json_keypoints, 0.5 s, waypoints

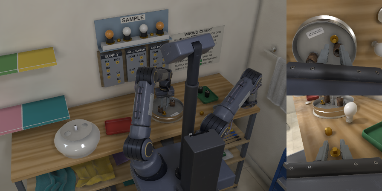R 385 -431 893, 38 85 -36, 91 -41 0, 28. L 466 -108 960, 0 0 -100, 16 99 0, 25. Base. Camera -819 460 2042, 77 -26 -58, -34 -94 -3
{"right": {"points": [339.5, -533.7, 935.6, 363.3, -421.4, 893.1, 407.0, -440.9, 892.9]}, "left": {"points": [466.5, -108.2, 1080.0, 470.1, -86.0, 960.0, 462.8, -130.4, 960.0]}, "base": [0.0, 0.0, 0.000]}

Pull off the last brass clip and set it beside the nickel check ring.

{"right": {"points": [399.5, -509.0, 1017.0, 365.7, -416.0, 944.9, 413.3, -410.7, 945.3]}, "left": {"points": [466.1, -108.3, 1080.4, 469.8, -86.2, 960.4, 462.5, -130.5, 960.4]}}
